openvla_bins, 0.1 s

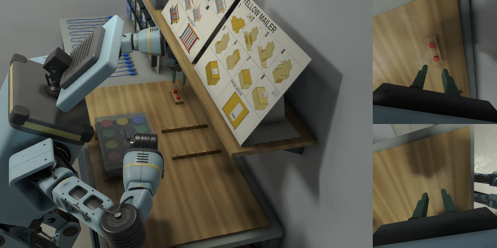R -138 224 1439, -8 78 63, -95 13 -28, 32. L -34 -196 1986, -8 78 62, 97 20 -13, 36. Base. Camera 1208, 8 -78 -62

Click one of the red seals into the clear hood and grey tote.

128 128 128 128 128 128 75 129 128 128 128 128 128 84 128 128 128
